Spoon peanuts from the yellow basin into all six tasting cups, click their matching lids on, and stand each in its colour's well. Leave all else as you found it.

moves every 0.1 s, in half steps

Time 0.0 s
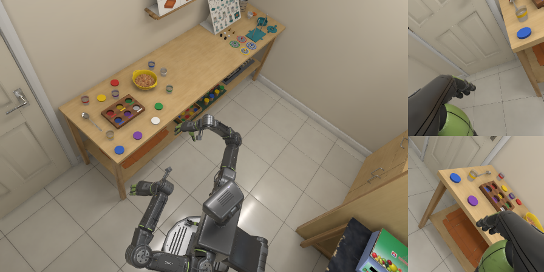C556 R529841465500600499404500529096t515488623i521606624m504606625r487607622l472604602e606844469 L481841377499600500596501470096t515512623i521394624m504394625r487393622l472396602e485803295

R500498498 L500498498
R500494498 L500494498
R500482498e500486500 L500482498e500484502
R500466498e500472500 L500468498e500468502
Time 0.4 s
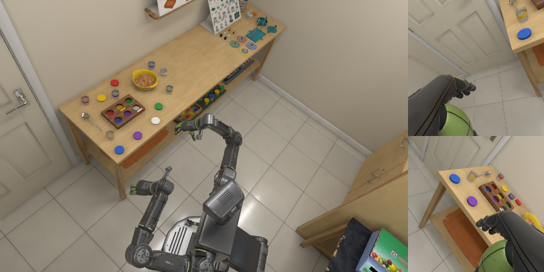C556 R529838465500600499404500529096t515488623i521606624m504606625r487607622l472604602e606842469 L481838377499600500596500470096t515512623i521394624m504394625r487393622l472396602e485802295

R500454498e500458500 L500454498e502456502
R501446496e502448500 L501448496e504454503
R501450496e500452500 L501450496e502456502
R500454498e500460500 L500456498e500458502
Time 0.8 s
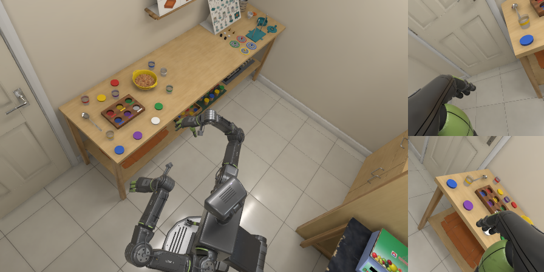C556 R529828465500600499404500529096t515488623i521606624m504606625r487607622l472604602e606832469 L481828377499600500596500470096t515512623i521394624m504394625r487393622l472396602e485792295

R500458498e498464500 L500460498e500458502
R500458498e498464500 L500460498e500458502
R500458498e500462500 L500456498e500458502
R500454498e500458500 L500454498e500458502
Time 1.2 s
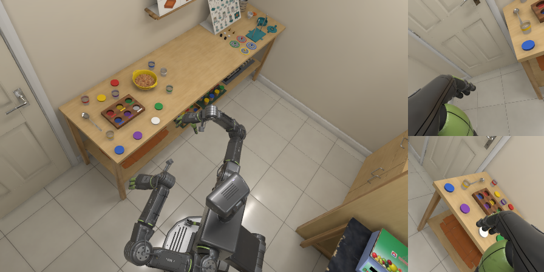C556 R529819465500600499404500529096t515488623i521606624m504606625r487607622l472604602e606823469 L481819377500600500596500470096t515512623i521394624m504394625r487393622l472396602e485783295

R500458498e498464500 L500460498e500460502
R501470496e496478499 L503472496e498466502
Le498482502
R500496498 L500496498
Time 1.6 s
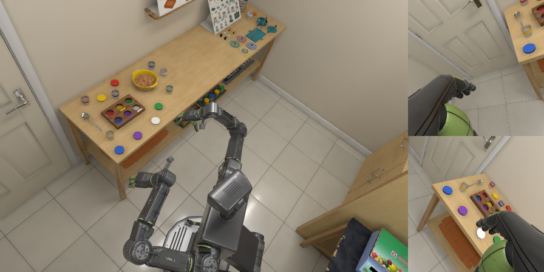C556 R529814465500600499404500529096t515488623i521606624m504606625r487607622l472604602e605817469 L481814377500600500596500470096t515512623i521394624m504394625r487393622l472396602e484776295

hold
hold
hold
hold
B503498496
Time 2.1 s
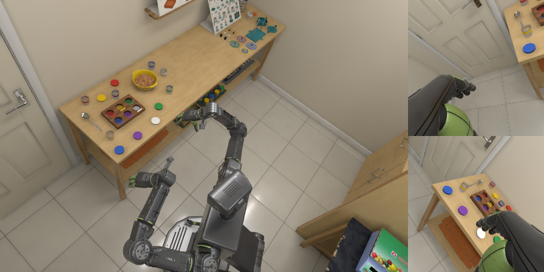C556 R529814465500600499404500529096t515488623i521606624m504606625r487607622l472604602e605817469 L481814377500600500596500470096t515512623i521394624m504394625r487393622l472396602e485776295

B508495489
B514490480
B520486472
B525482464
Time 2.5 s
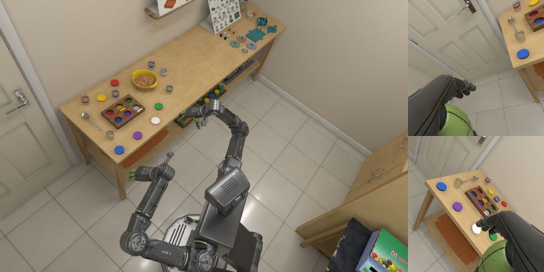C556 R533814472500600499406500534096t515488623i521606624m504606625r487607622l472604602e609818473 L480814387499600500594501465096t515512623i521394624m504394625r487393622l472396602e478776306

B530479457
B535475450
B539472443
B542468437
